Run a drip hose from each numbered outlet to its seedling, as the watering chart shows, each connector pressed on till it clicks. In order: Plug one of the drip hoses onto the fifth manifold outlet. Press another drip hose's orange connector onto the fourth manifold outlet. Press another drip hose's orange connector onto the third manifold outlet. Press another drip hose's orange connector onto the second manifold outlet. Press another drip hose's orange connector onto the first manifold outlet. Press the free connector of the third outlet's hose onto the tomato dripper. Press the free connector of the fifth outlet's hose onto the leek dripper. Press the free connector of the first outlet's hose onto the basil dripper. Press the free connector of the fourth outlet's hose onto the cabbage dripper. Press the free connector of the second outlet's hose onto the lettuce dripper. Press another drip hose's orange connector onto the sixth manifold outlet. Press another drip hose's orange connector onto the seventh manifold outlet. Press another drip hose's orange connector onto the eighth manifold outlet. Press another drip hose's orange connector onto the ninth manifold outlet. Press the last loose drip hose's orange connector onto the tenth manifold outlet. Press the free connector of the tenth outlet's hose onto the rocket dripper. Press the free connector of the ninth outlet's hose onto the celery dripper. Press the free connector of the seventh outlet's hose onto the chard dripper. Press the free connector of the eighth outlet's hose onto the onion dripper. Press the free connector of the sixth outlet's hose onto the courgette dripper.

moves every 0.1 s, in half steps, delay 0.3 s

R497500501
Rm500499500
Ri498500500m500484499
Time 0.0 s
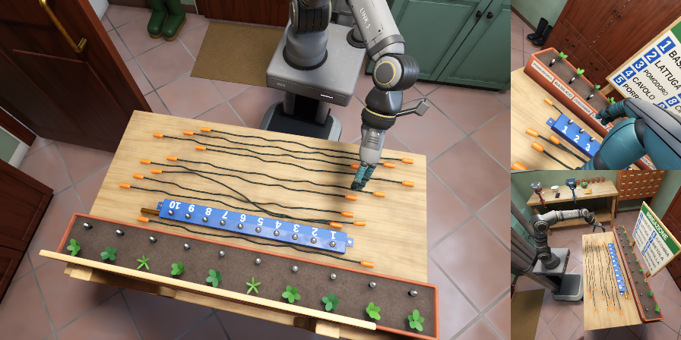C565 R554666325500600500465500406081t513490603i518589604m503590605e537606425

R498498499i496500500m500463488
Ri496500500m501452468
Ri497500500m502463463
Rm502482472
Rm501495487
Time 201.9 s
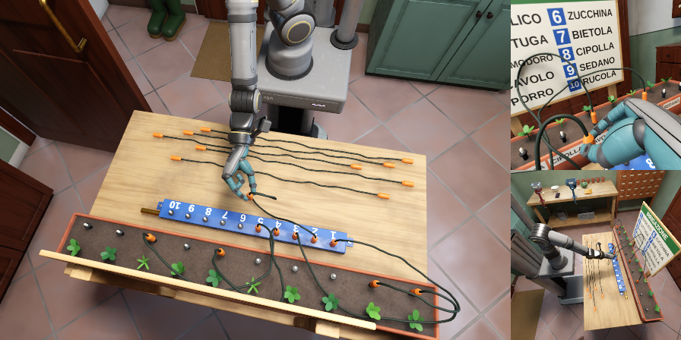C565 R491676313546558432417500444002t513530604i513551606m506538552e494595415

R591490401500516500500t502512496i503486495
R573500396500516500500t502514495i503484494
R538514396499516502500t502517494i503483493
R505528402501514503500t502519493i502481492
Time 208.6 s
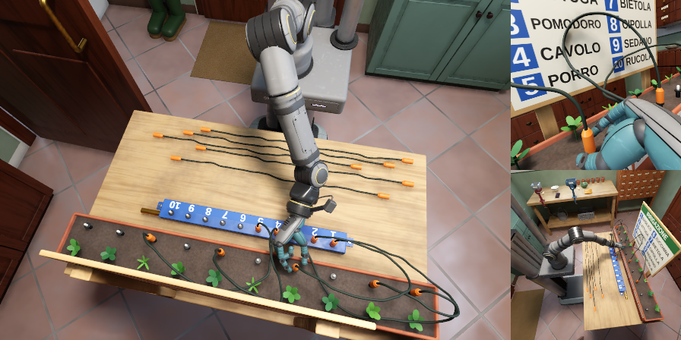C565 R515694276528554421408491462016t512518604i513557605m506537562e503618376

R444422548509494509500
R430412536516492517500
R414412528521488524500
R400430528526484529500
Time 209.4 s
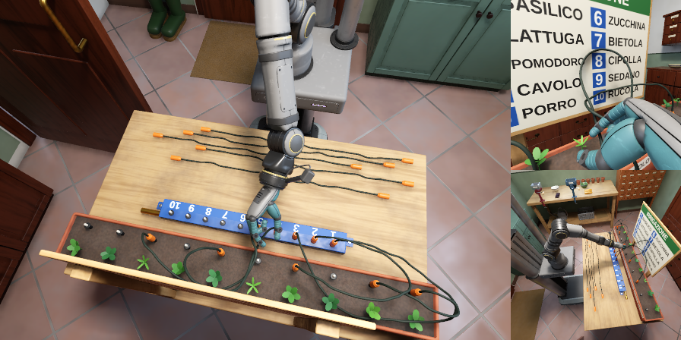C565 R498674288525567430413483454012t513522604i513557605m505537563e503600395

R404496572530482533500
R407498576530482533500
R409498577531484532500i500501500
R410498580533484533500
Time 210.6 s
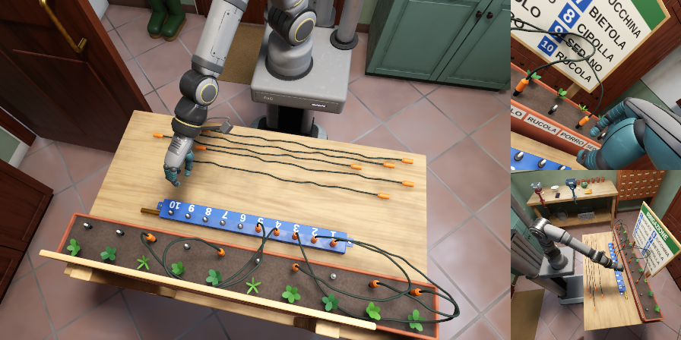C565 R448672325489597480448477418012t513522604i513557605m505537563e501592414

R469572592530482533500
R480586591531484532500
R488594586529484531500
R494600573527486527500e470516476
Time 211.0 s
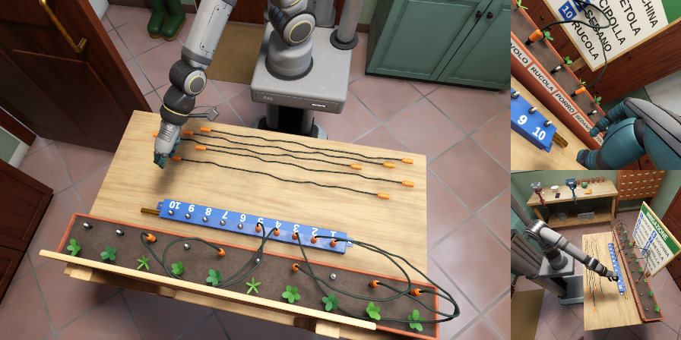C565 R437678340471596495461483409012t513522604i513557605m505537563e499592417

R498600557524486523500e455524470
R500598540519490519500
R503588524514492516500
R503560511
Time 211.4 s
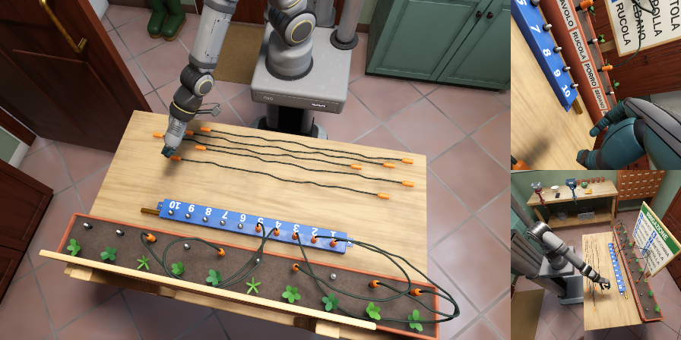C565 R433694355454588506473493404012t513522604i513557605m505537563e496594415

R503530504504498505500
hold
hold
hold
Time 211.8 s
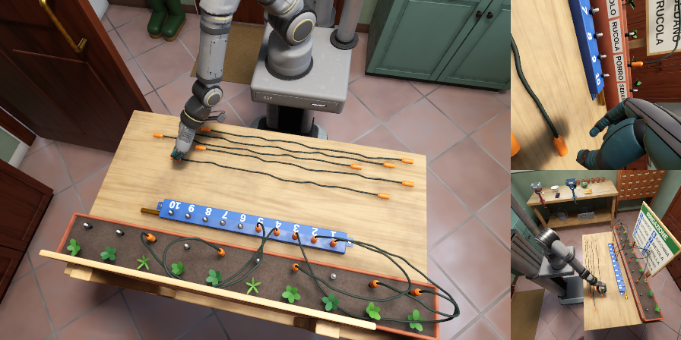C565 R433708361445583511478499402012t513522604i513557605m505537563e487599409

hold
hold
R501498498
hold
R501500498
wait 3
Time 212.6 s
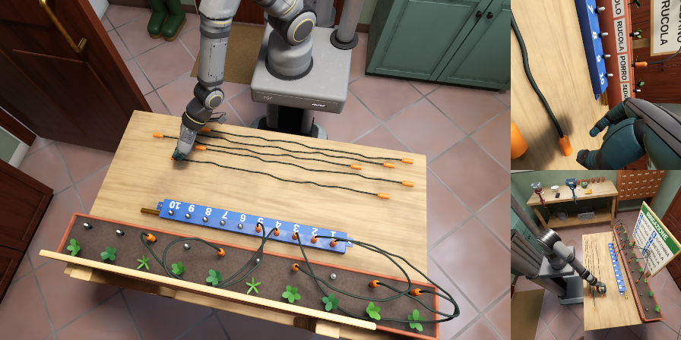C565 R434710361444582512479500402012t513522604i513557605m505537563e487600408

R496518498
R491536500
R488546501
R486546502
R490540502
R493534501
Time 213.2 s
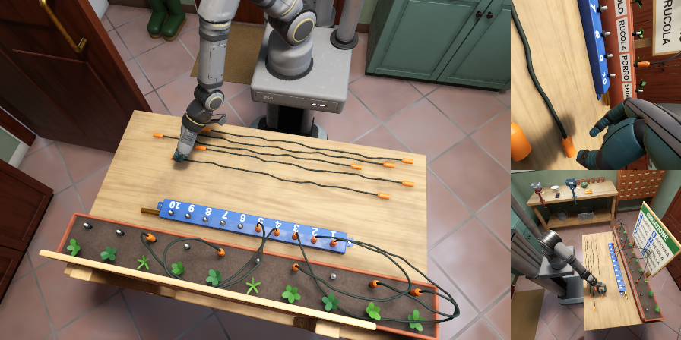C565 R433712361444582512479500402012t513522604i513557605m505537563e485602407

R497522501500498500500
hold
hold
hold
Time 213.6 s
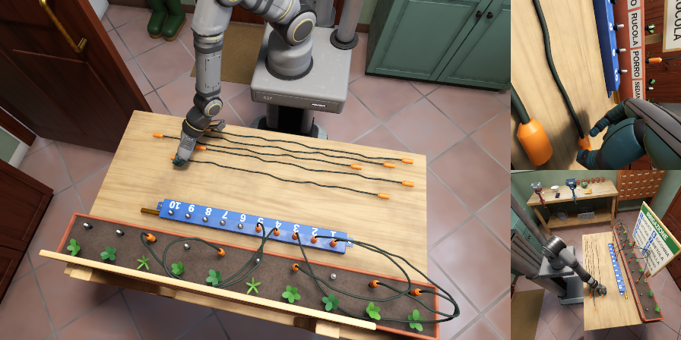C565 R431720361444582512479500402012t513522604i513557605m505537563e480607405

R498502499t500503500i500497500
Rt500505500i500495500
R498500499
Rt500505500i500494500
Rt501505500i501494500
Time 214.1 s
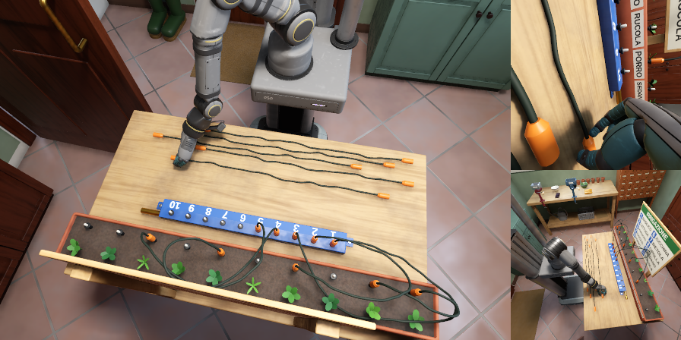C565 R431721361444582512479500402012t512522604i513557605m505537563e479608404

R500496500i501494500
R500474500499500497500t500501500i500496499
R501448498499502493500t501508497i502489496m500500498
R508420488496502482500t502515494i503484493m501500497
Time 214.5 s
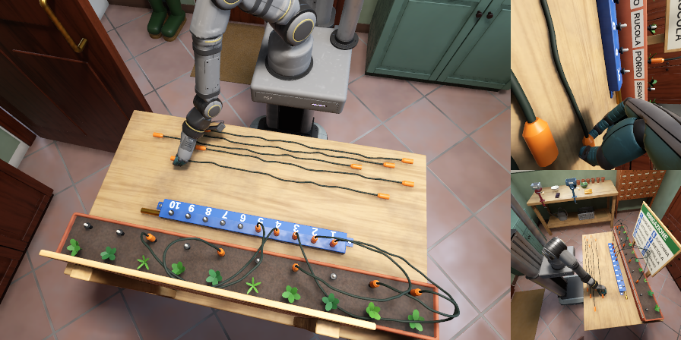C565 R431721361444582512479500402005t512527605i513552606m505537563e479608404

R516410477492502471500t501511496i502491496
R527412464488500462500t501512496i501491497m500500497
R531422457488502458500t501513496i501488496m500500497
R534430455489502456500t502515495i502485495
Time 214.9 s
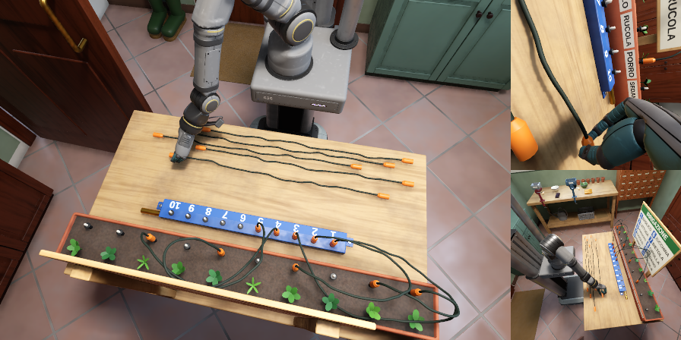C565 R431714361448584511479500402003t513528604i514549605m505537561e483603408

R536434451489502456500t502516494i503483493m500500497
R537438449487502455500t503518493i504481492
R539444446485502454500t503521492i504480491m500500497
R541452442485502454500
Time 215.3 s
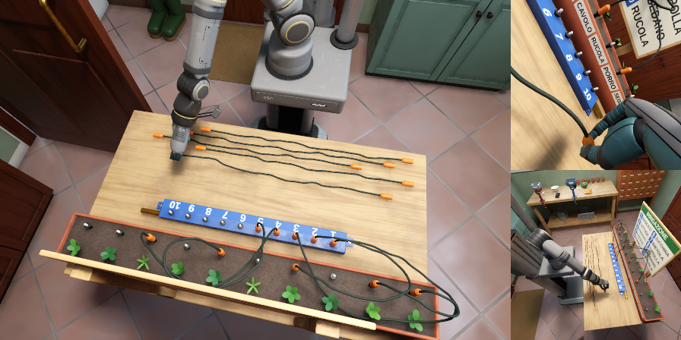C565 R438700354469595506478499403002t512529604i513550606m505537558e487597419

R542460440485502454500m500500498e465526516
R545470438487502455500m500500498
R548478437487500455500
R552484434487502455500
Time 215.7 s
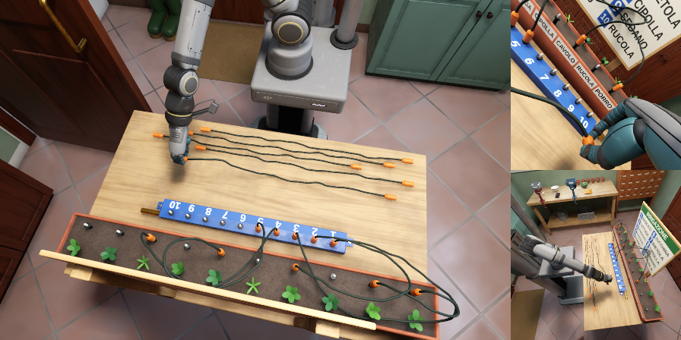C565 R445691345494600499476498403002t512529604i513549605m505537555e482599428

R552490434485502454500
R553496433485502454500
R554500433486502457500
R555504432486502457500
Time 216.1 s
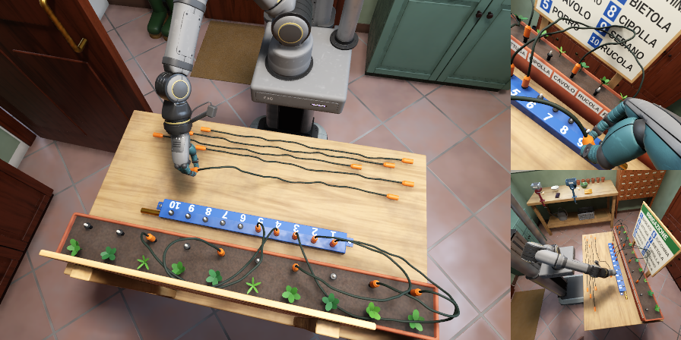C565 R453686336518598493474497403002t512529604i513549605m505537553e476604427

R555506432486502457500
R554510433487502455500
R553518435487502455500
R549532440487502455500
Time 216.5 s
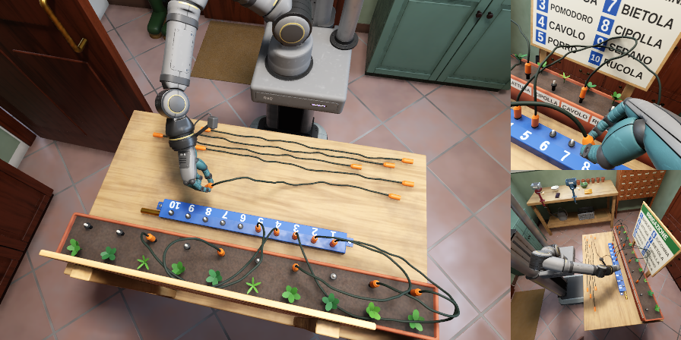C565 R464685323545588484472497404002t512529604i513549605m505537553e468613424

R543548446488504458500
R532564460490502468500
R522570475492502476500
R511552488t503517493i503483493m500501499
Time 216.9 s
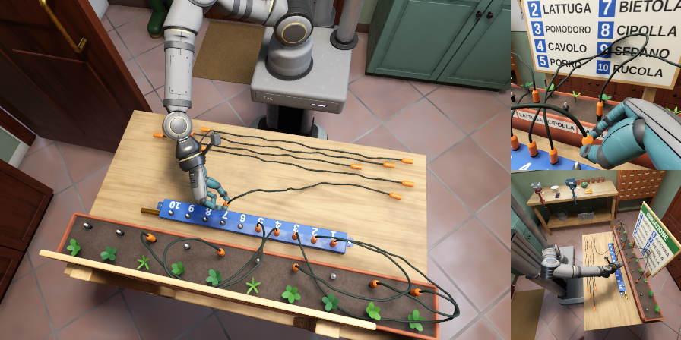C565 R474688311567571477470497405002t512529604i513549605m505537553e461625418

Rt502511496i502489496
Rt502510497i501490497
Rt502509497i501491497
R500500500
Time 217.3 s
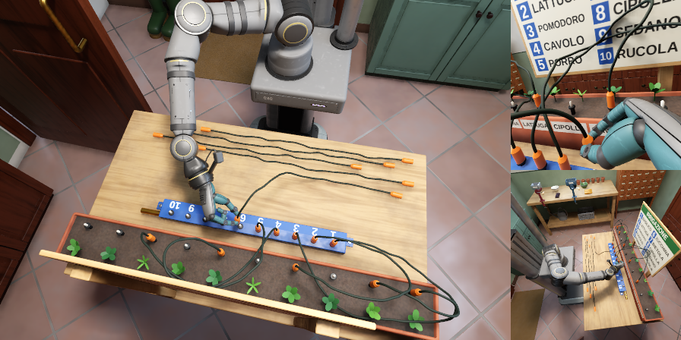C565 R479698305577558474469498405002t512529604i513549605m505537553e456641414

hold
hold
hold
hold
